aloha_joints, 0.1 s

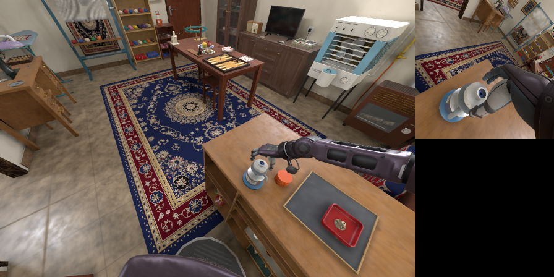R joints 95 42 -123 98 109 -26 -29, 496 -89 163, 0 -1 -100, 35 94 -1, 66, tips 13 -1 105, 20 78 105, 6 78 105, -9 33 54, -18 33 49. Torso joints 732. Base. Camera 125 23 671, 63 22 -75, 33 -95 0
[1.662, 0.728, -2.140, 1.702, 1.907, -0.461, -0.511, 0.82, 0.013, -0.001, 0.105, 0.020, 0.078, 0.105, 0.006, 0.078, 0.105, -0.009, 0.033, 0.054, -0.018, 0.033, 0.049, 0.732, 0.000, 0.000, 0.000]

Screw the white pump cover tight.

[1.487, 0.720, -1.860, 1.527, 2.103, -0.811, -1.058, 0.82, 0.013, -0.001, 0.105, 0.020, 0.078, 0.105, 0.006, 0.078, 0.105, -0.009, 0.034, 0.054, -0.018, 0.033, 0.049, 0.730, 0.000, 0.000, 0.000]
